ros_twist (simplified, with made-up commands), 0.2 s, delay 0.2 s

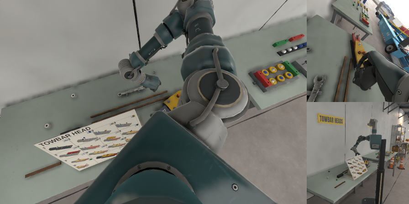R 303 -284 150, -1 0 -100, -71 -71 1, 5, tips 17 32 106, 19 60 108, 7 45 62, -10 43 56, -22 42 51. Base. Head -49 69. Camera 90 -47 735, 23 -27 -93, -76 -65 0

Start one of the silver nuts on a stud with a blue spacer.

twist: {linear: {x: -0.191, y: -0.042, z: -0.099}, angular: {x: 0.00, y: 0.00, z: 0.00}}
gripper: {position: 0.000}
thumb: {thumb_x: 0.000, thumb_y: 0.000, thumb_z: 0.000}
index: {index_x: 0.000, index_y: 0.000, index_z: 0.000}
middle: {middle_x: 0.000, middle_y: 0.000, middle_z: 0.000}
ring: {ring_x: 0.000, ring_y: 0.000, ring_z: 0.000}
little: {little_x: 0.000, little_y: 0.000, little_z: 0.000}
cmd_vel: {linear: {x: 0.000, y: 0.000}, angular: {z: 0.00}}
head: {pan: 0.00, tilt: 0.00}
